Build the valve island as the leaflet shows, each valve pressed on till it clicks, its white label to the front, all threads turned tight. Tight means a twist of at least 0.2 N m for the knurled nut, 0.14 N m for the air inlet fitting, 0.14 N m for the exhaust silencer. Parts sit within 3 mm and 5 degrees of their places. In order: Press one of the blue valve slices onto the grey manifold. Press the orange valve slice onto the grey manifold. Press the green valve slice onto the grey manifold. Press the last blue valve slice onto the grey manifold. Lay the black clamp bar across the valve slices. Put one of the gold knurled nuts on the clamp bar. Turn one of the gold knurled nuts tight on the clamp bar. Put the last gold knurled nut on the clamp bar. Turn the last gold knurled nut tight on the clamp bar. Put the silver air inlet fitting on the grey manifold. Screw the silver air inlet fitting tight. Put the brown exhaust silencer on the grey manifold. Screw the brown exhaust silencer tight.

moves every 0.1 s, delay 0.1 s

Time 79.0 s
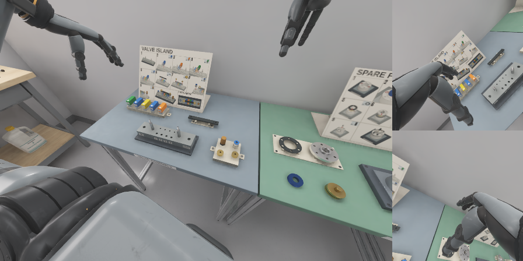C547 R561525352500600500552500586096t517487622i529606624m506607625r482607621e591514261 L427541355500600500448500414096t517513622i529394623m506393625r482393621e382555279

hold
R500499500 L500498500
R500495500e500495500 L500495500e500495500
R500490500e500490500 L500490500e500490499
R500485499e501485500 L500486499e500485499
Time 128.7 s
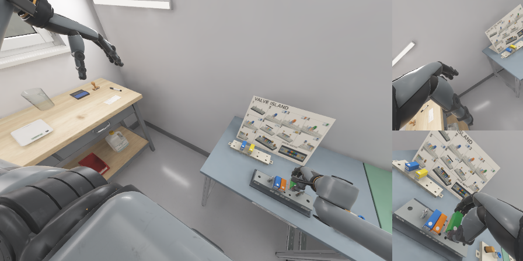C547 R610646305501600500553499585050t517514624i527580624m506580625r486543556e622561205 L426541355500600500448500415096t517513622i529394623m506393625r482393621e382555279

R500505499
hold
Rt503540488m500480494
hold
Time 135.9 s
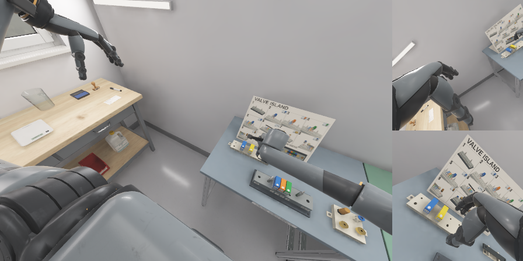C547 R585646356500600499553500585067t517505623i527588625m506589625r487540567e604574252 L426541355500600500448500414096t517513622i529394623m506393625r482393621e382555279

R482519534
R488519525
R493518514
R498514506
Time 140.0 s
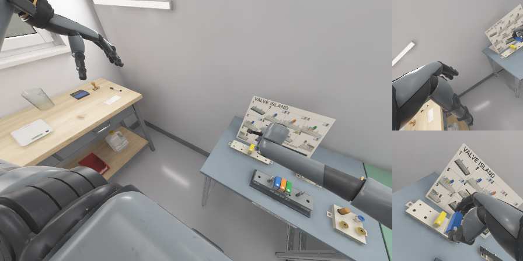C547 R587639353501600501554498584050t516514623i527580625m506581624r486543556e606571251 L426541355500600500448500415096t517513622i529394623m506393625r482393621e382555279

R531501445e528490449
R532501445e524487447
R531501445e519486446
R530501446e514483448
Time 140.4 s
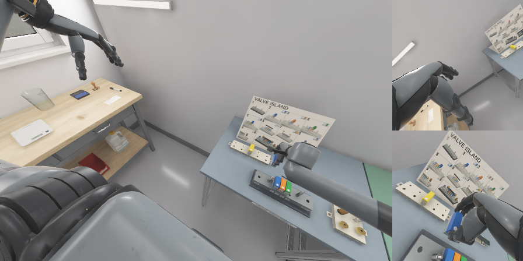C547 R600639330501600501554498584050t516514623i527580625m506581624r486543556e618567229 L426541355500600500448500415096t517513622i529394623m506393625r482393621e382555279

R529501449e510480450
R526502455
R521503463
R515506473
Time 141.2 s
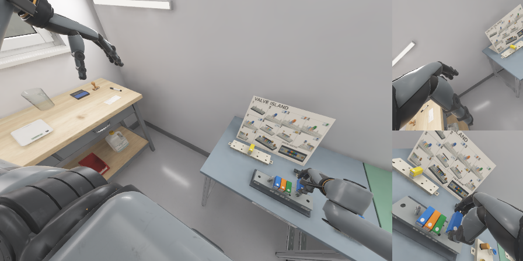C547 R615644302500600501554499584050t516514623i527580625m506581624r486543556e622558201 L426541355500600500448500415096t517513622i529394623m506393625r482393621e382555279

R499511500
R500507500t506539488
hold
hold
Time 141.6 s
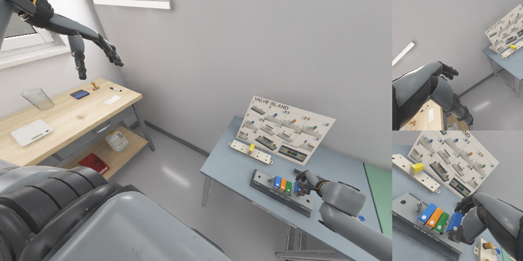C547 R615648302500600501554499584050t517514623i527580625m506580624r486543556e622561201 L426541355500600500448500415096t517513622i529394623m506393625r482393621e382555279

hold
R500500500
R500501500
R500504500500499501500
R501507500
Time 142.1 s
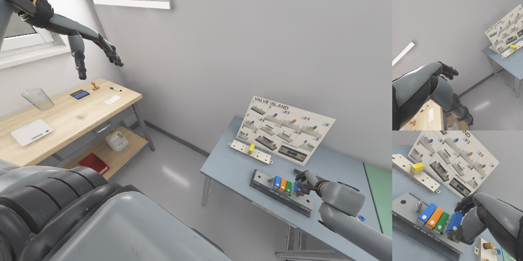C547 R615649302500600501554499584050t517514624i527580625m506580624r486543556e622562201 L426541355500600500448500415096t517513622i529394623m506393625r482393621e382555279

R501509500499500501500
R500510501499500501500
R500511501
R500512500
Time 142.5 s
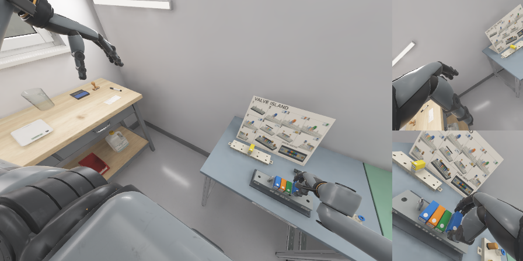C547 R615653302498600500553501585050t517514624i527580625m506580624r486543556e622563202 L426541355500600500448500415096t517513622i529394623m506393625r482393621e382555279

R500510500
R500508500e499504503
R500506500e500500503
R500504500
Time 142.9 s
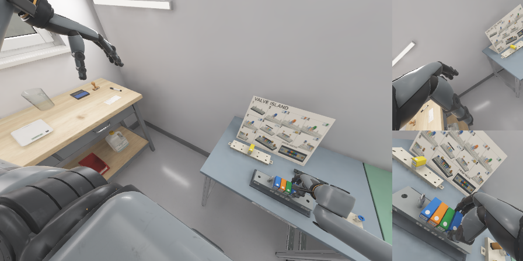C547 R615658302498600500553501585050t517514624i527580625m506580624r486543556e621567203 L426541355500600500448500415096t517513622i529394623m506393625r482393621e382556279

hold
R500501500t504539488m500480495
hold
hold
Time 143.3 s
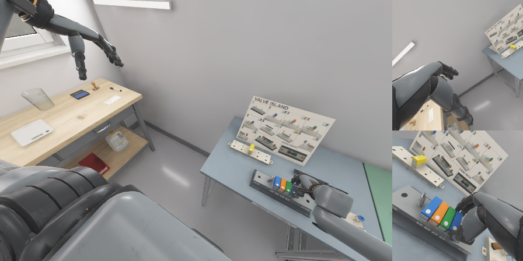C547 R615659302498600500553501585050t517514624i527580625m506580625r486543556e621567204 L426541355500600500448500415096t517513622i529394623m506393625r482393621e382555279

hold
R500503499501500500500
R500506499502500499500
R500509499
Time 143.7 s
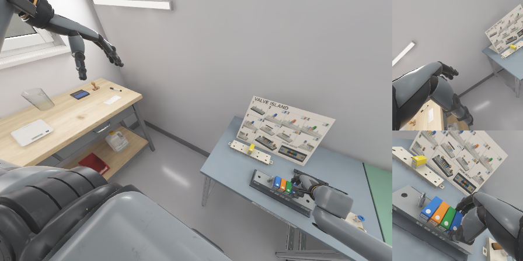C547 R615659303499600501553500585050t517514623i527580625m506580625r486543556e621567204 L427541355500600500448500415096t517513622i529394623m506393625r482393621e382555279

R500512499
R500515499
R501518499
R501518499
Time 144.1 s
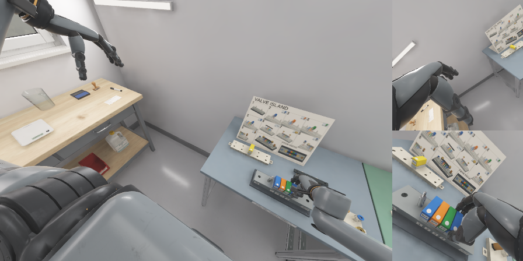C547 R616660303500600502553498585050t517514623i527579624m506579624r486543556e622569205 L427541355500600500448501415096t517513622i529394623m506393625r482393621e383556280

hold
hold
hold
R501512498
R501508498
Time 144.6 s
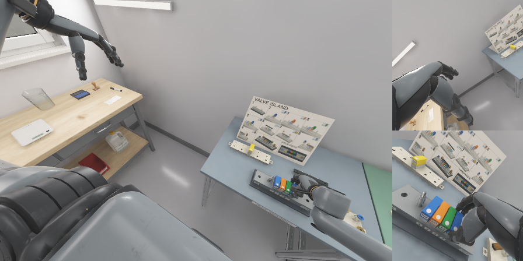C547 R616660304500600502553498585050t517513623i526579624m506579624r486543556e622569205 L427541355500600500448501415096t517513622i529394623m506393625r482393621e383556280

R500504499
R500500499
R500497499
R500496499
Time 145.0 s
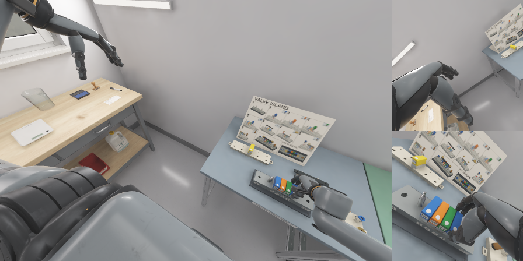C547 R615659302499600501553500585050t517513623i527579624m506580624r486543556e621568203 L426541355500600500448500415096t517513622i529394623m506393625r482393621e382555279

R500496500
hold
hold
Rt501521497i499490499m500490498
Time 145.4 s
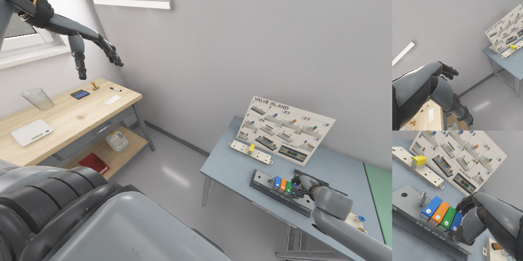C547 R615659302499600501553499585050t517514623i527580624m506580625r486543556e621568203 L426541355500600500448500415096t517513622i529394623m506393625r482393621e382555279

Rt500499500i500499500m500499500
Ri500501500m500501500
Rt500499500i500502500m500502500
Rt500499500i500502500m500502500
Rt500499500i500503500m500503500
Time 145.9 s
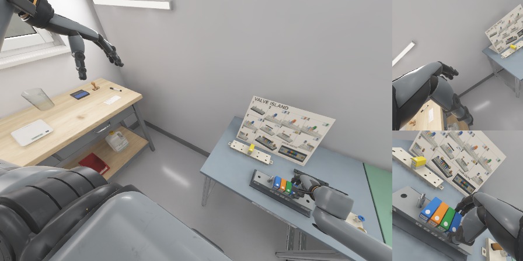C547 R615658302499600502553499585055t517510623i527581625m506581625r486543556e621567203 L426541355500600500448500415096t517513622i529394623m506393625r482393621e382555279

Rt500493500i501507500m500507500r500499504
Rt500495500r500499505
Rt500497500i500503500m500503500r500499505
Ri500499500r500499505
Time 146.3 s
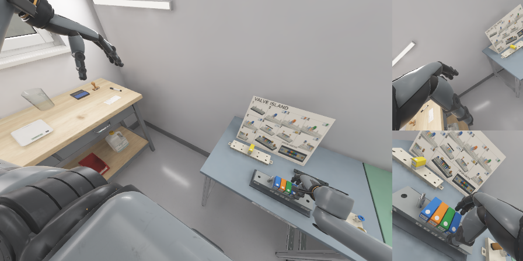C547 R615658302499600501553499585066t517505623i527588625m506588625r487542560e621567203 L426541355500600500448500415096t517513622i529394623m506393625r482393621e382555279

Rt500501500i500499500r500499505
Rr500499504
hold
hold
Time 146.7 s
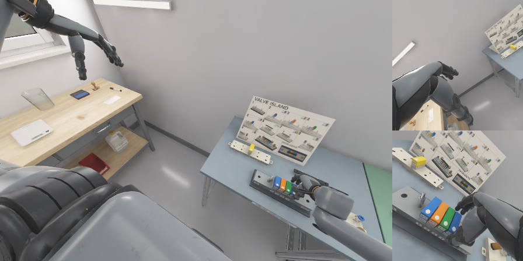C547 R615658302499600501553499585066t517506623i527587625m506588625r487540566e621567203 L426541355500600500448500415096t517513622i529394623m506393625r482393621e382555279

R500495500
R500490499
R500484500
R500481500t500504500i500497500m500497499
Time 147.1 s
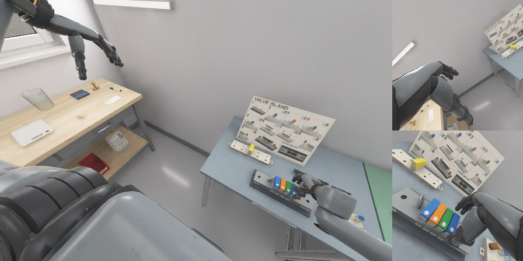C547 R615655302499600501553499585066t517506623i527587625m506588625r487540566e621566202 L426541355500600500448500415096t517513622i529394623m506393625r482393621e382555279

R503479502t500509500i499492500m500492499
R507480504t500513500i499488500m500488500
R517485509t500511500i499489500m500488500
R526491514t500504500i500498500m500498500e502491511
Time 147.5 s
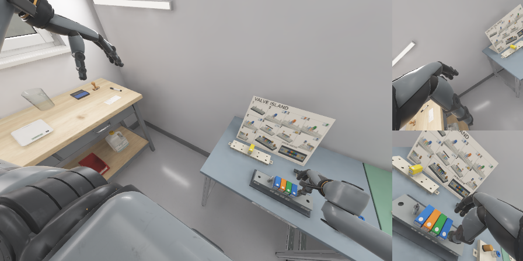C547 R617647304499600501553499585046t517516623i526578625m506578625r487540566e622561201 L427541355500600500448500415096t517513622i529394623m506393625r482393621e382555279

R536496520t501515497i499493498m500494498r500500498
R544499524t500501500i500498500m500498500r500500501
R550502526499501499500t500506499i500495499m500495499r500501500
R551504527t501516496i499490498m500490498r500501498
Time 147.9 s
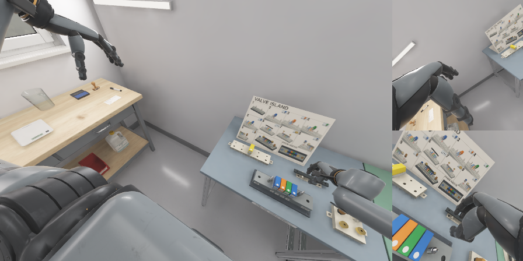C547 R634645312499600501553500585031t517525623i526572624m506573624r487540566e623559207 L426541355500600500448500415096t517513622i529394623m506393625r482393621e382555279

R545509524t500497501i500501501m500500501r500500501
R537516520r500499501
R527523514
R518528509i500502500
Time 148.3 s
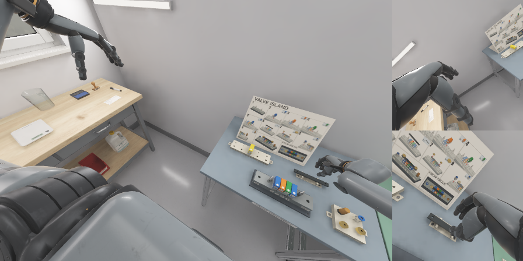C547 R652650322499600500554500584031t517524623i526572625m506571625r487540567e621563220 L426541355500600500448500415096t517513622i529394623m506393625r482393621e382555279

R509530503m500501500
R503527500e493516510
R500519499e495511506
R499512500e497508504
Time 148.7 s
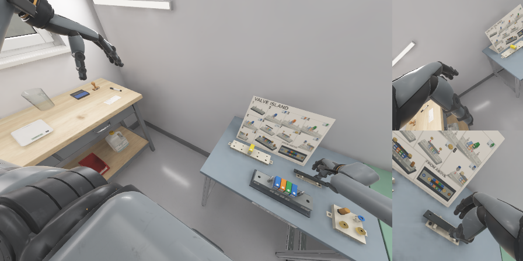C547 R656662323500600500554500584035t517521624i526573625m506572625r487540566e618570227 L426541355500600500448500415096t517513622i529394623m506393625r482393621e382556279

R499506500e498505501
R500502500e499502500
hold
hold
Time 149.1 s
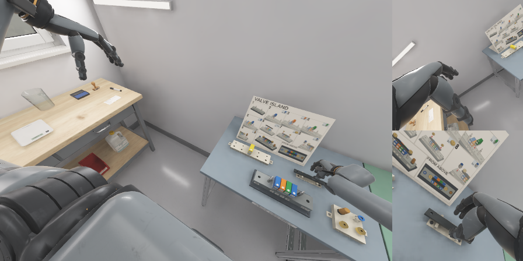C547 R656664323500600500554500584035t517521624i526573625m506573625r487540566e617572228 L426541355500600500448500415096t517513622i529394623m506393625r482393621e382555279

R499501499
R500503499
R501506499
R500508499
R500510499
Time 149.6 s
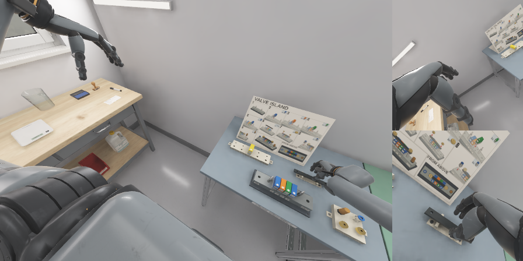C547 R656665323500600500554500584035t517521624i526573625m506573625r487540566e617573228 L426541355500600500448500415096t517513622i529394623m506393625r482393621e382555279

R500510499t500503500i500497500m500497500
R500510499t500505500i500495500m500495500
R501509499t500505500i500495500m500495500
R500507500t500505500i499495500m500495500
